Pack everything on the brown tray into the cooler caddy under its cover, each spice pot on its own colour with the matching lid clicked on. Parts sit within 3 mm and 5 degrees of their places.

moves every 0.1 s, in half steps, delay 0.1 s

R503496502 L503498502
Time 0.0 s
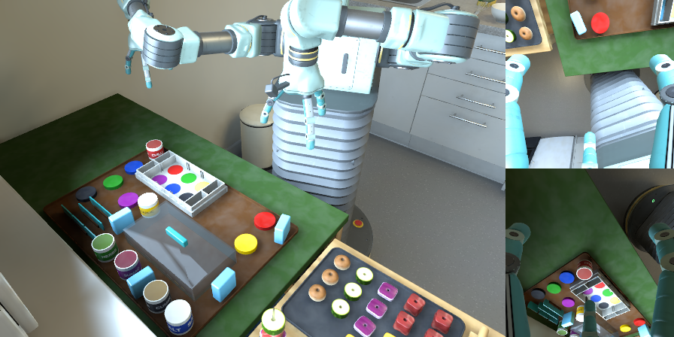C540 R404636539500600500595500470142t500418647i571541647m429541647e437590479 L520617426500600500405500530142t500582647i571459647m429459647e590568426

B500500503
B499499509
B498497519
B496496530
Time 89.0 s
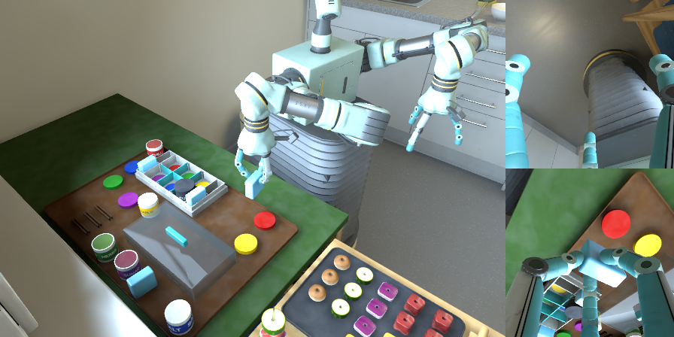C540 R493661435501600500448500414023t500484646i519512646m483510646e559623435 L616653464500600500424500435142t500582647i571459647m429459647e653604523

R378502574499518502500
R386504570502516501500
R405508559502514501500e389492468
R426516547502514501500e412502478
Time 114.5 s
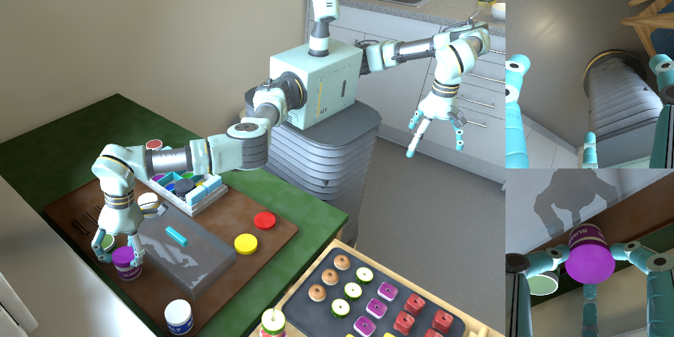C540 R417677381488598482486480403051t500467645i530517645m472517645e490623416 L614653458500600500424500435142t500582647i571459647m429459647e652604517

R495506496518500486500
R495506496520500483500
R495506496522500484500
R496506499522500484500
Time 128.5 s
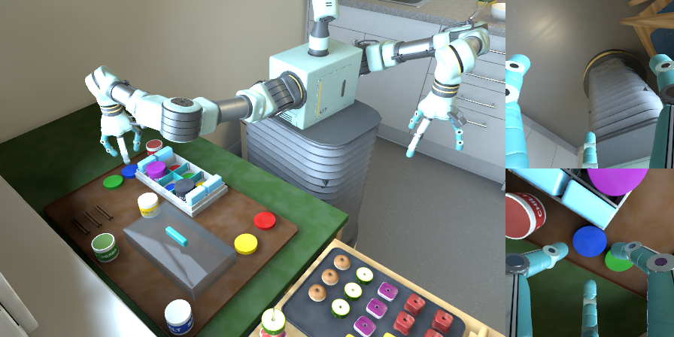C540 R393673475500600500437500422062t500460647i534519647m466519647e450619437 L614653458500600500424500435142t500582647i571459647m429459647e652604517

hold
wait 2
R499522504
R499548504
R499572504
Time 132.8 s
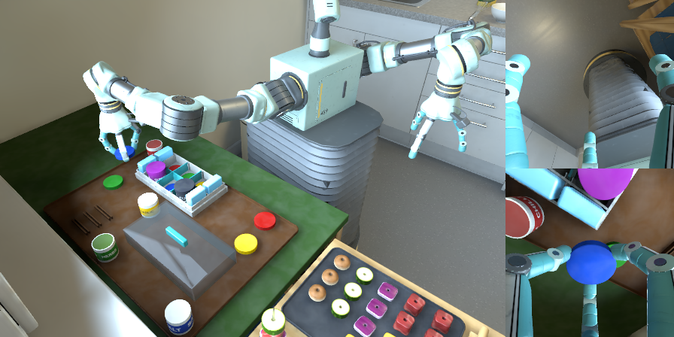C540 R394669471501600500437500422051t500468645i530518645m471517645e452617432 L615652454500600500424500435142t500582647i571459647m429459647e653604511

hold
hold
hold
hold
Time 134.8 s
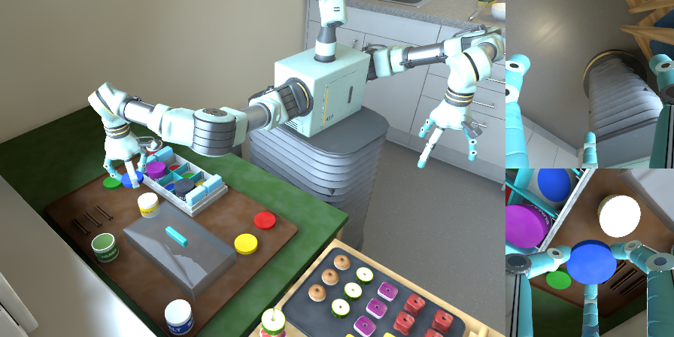C540 R409669440500600500446500416051t500468645i531517645m472518645e474613414 L618653447500600500424500435142t500582647i571459647m429459647e655604505

R571498363491482506500
R570498365490480507500e601510468
R570498365490480507500
R570496365488480506500
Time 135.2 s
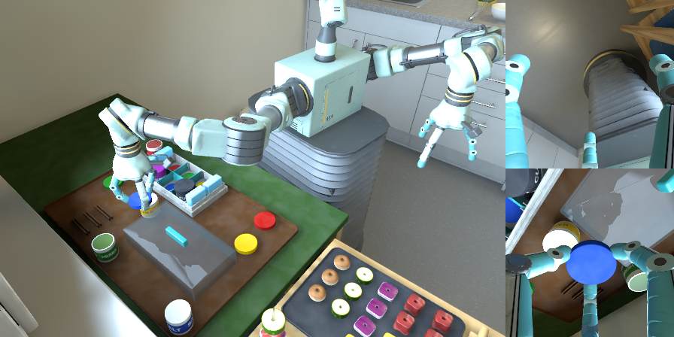C540 R420669418496600496454495411051t500468645i531517645m471517645e490615408 L618653447500600500424500435142t500582647i571459647m429459647e655604505

R571496363489480504500
R571496363489480504500
R571498363489480504500
R571498363488480506500
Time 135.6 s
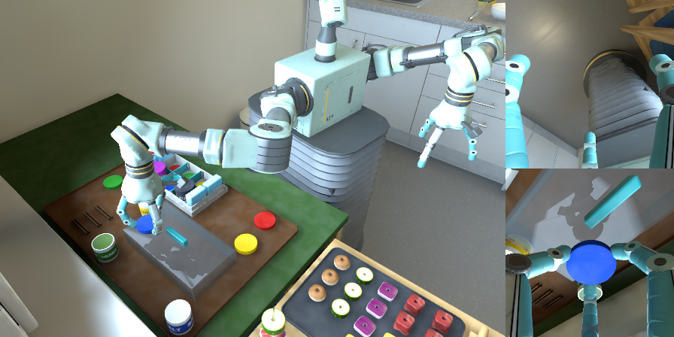C540 R430669397494599490464489407051t500468645i531517645m471517645e503617405 L618653447500600500424500435142t500582647i571459647m429459647e655604505

R570498365488482506500
R571496363488482506500e546532492
R570496365489482504500e535534493
R568498367489484504500e525534493
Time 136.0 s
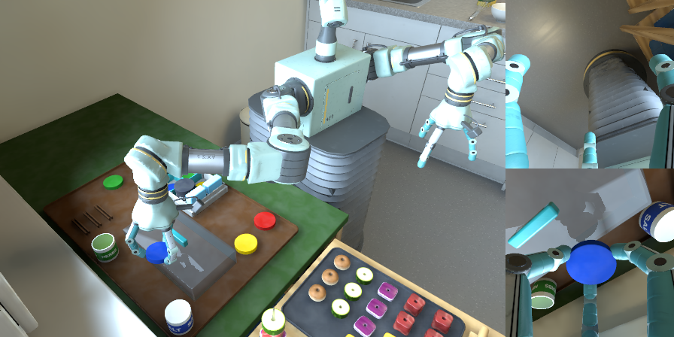C540 R441669375492598484474483405051t500468645i531517645m471517645e512623403 L618653447500600500424500435142t500582647i571459647m429459647e655604505

R566502373490486503500
R554512396492486501500
R541522424494488501500
R525520456i454474466m544475468
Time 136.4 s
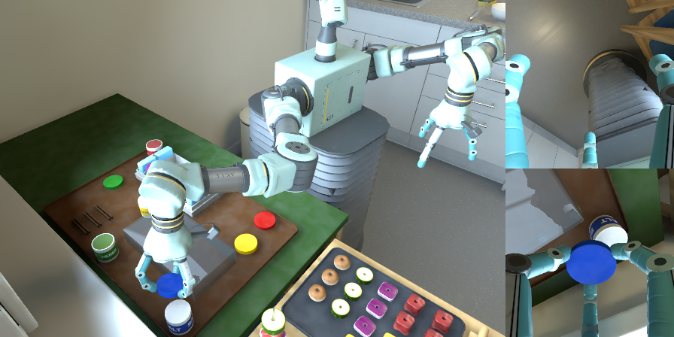C540 R451670355491597479482478404051t500468645i531517645m471517645e515628402 L618653447500600500424500435142t500582647i571459647m429459647e655604505

R513512479
hold
hold
hold
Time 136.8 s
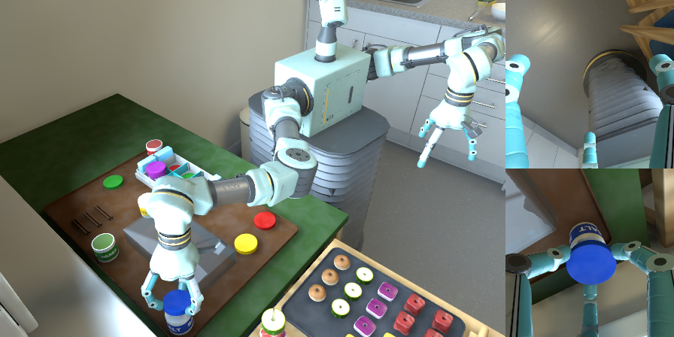C540 R454673349492597478485477404051t500468645i530517645m471517645e515631402 L618653447500600500424500435142t500582647i571459647m429459647e655604505

R498506503497498500500
R495514504
R495520504496500499500
R498520503498500499500
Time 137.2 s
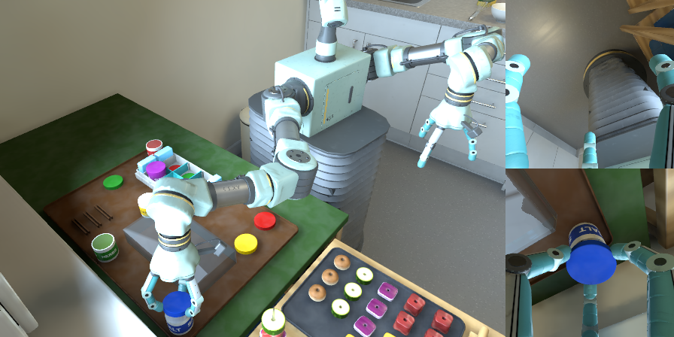C540 R454674349492597477486476404051t500468645i530517645m471517645e515632402 L618653447500600500424500435142t500582647i571459647m429459647e655604506

R499514502
R498508499
R498504496
R498502496504500498500
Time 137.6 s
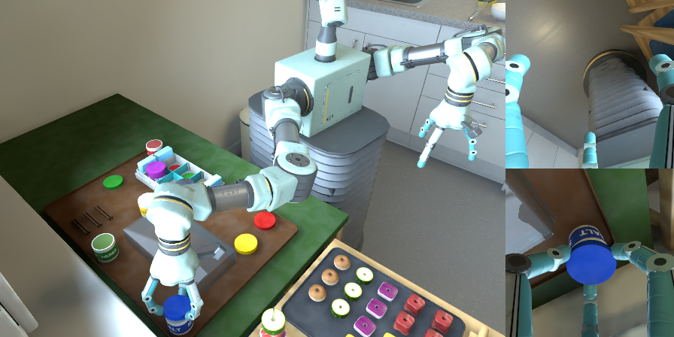C540 R454677349493597476486475404051t500468645i530517645m471517645e515634401 L618653447500600500424500435142t500582647i571459647m429459647e655604505

R499502494511500496500
R498502496518500493500
R498504496522500491500
R496504495524500491500
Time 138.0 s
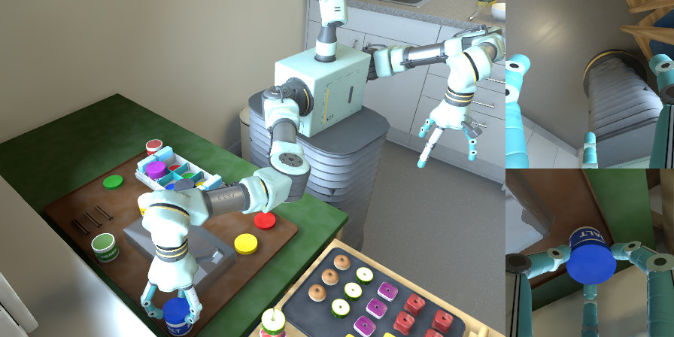C540 R453678348495598482486481403051t500468645i530517645m471517645e511634401 L618653447500600500424500435142t500582647i571459647m429459647e655604505

R498506496526500492500
R498506496526500492500
R499512502
R499520504
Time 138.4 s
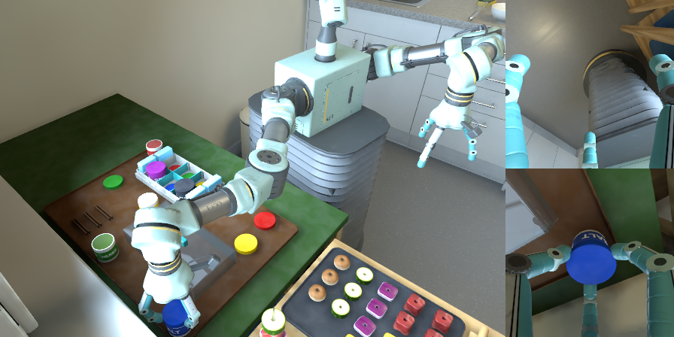C540 R453679347499600496485496401051t500468645i530517645m471517645e500632402 L618653447500600500424500435142t500582647i571459647m429459647e655604506

R501526506504500498500
R500532503
R499534502t500536481i455473468
R499528502
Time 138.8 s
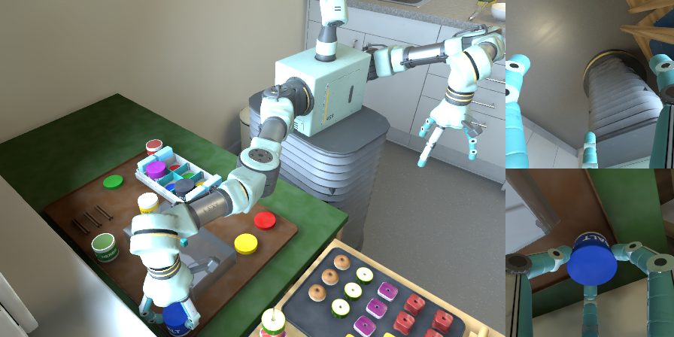C540 R453680347500600498485498401051t500469645i530518645m471518645e495633403 L618653447500600500424500435142t500582647i571459647m429459647e655604505

R499514502
R500498500
R500480500
R499466502
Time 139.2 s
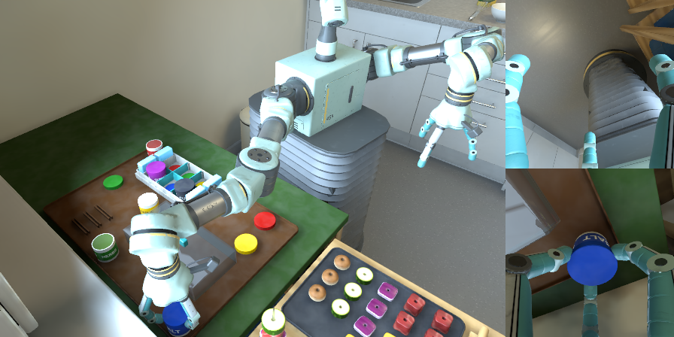C540 R453680347500600499485499401051t500469644i531518645m471518645e495633403 L618653447500600500424500436142t500582647i571459647m429459647e655604505

R500464503
hold
hold
hold
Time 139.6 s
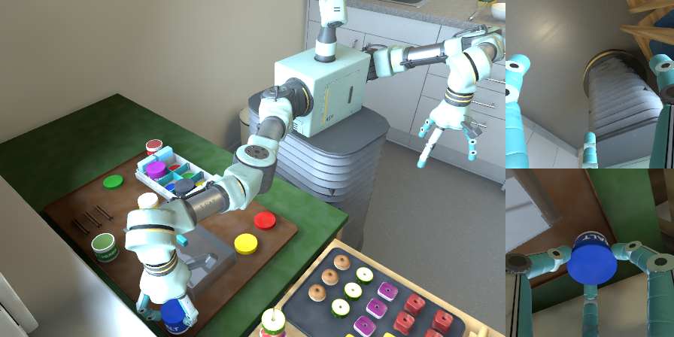C540 R453676347500600499485499401051t500469645i531518645m472518645e494630403 L618653447500600500424500435142t500582647i571459647m429459647e655604506

hold
hold
hold
hold
R502494507
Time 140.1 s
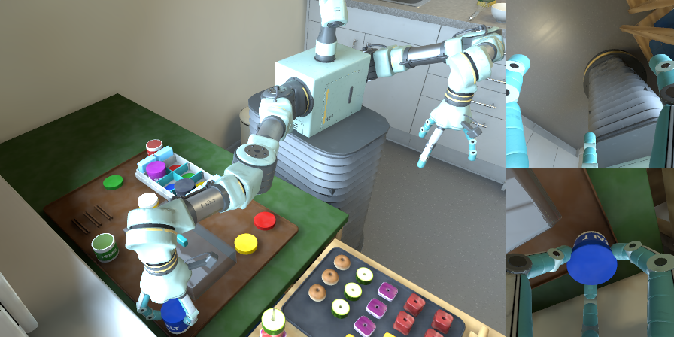C540 R453676347500600499485499401051t500469645i531518645m472518645e494630404 L618653447500600500424500436142t500582647i571459647m429459647e655604506

R502494507
R502494507
hold
hold
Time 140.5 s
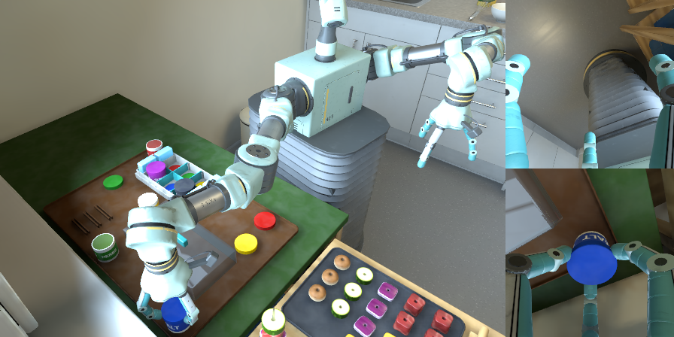C540 R453676347501600499485499401051t500469645i531518645m472518645e494629403 L618653447500600500424500435142t500582647i571459647m429459647e655604506

Ri454474467m543473468
hold
hold
R501454506t500531485i459476475m539477475
R500416510t500525489i465479482m534481482
